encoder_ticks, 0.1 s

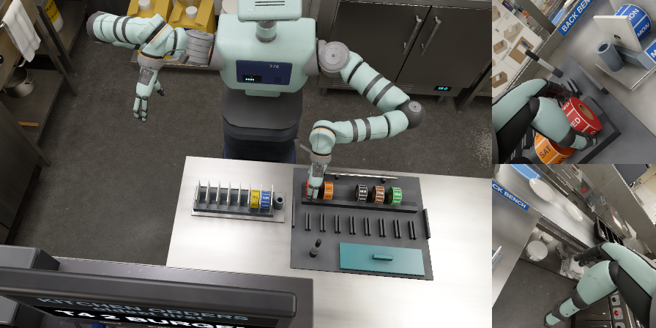R joints 131 95 -75 118 -131 131 -157, 396 -300 363, 0 0 -100, 92 -39 0, 81, tips 13 -10 103, 18 89 104, 3 90 105. L joints 69 69 -59 131 80 -98 108, 465 183 57, 0 0 -100, -100 1 0, 52, tips 13 -6 105, 20 -70 105, 6 -70 105. Torso joints 231. Base. Camera 1071 10 1249, -50 -4 -87, -8 100 0
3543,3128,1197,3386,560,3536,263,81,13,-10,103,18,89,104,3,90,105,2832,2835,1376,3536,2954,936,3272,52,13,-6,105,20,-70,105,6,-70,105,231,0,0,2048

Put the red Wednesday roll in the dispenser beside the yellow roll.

3543,3128,1197,3387,560,3536,263,81,13,-10,103,18,89,104,3,90,105,2882,2852,1393,3538,3030,911,3274,37,14,-26,103,19,-59,104,5,-58,103,231,0,0,2048
